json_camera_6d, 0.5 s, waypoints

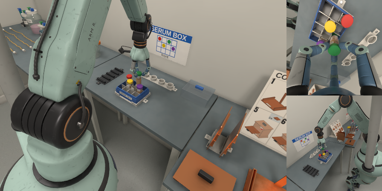R -23 -117 833, -5 75 66, 63 -49 61, 26, tips 0 -21 146, 19 11 146, -18 10 146. Base. Camera 601, 3 -75 -67
{"arm": {"position": [-0.023, -0.117, 0.833], "rotation": [-0.778, -0.446, 0.442, 0.626, -0.491, 0.606], "gripper": 0.026, "thumb": [0.000, -0.021, 0.146], "index": [0.019, 0.011, 0.146], "middle": [-0.018, 0.010, 0.146]}, "base": [0.000, 0.000, 0.000]}

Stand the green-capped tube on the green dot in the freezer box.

{"arm": {"position": [-0.025, -0.087, 0.861], "rotation": [-0.778, -0.446, 0.442, 0.626, -0.493, 0.605], "gripper": 0.011, "thumb": [0.000, -0.012, 0.143], "index": [0.006, 0.004, 0.141], "middle": [-0.006, 0.003, 0.140]}, "base": [0.000, 0.000, 0.000]}
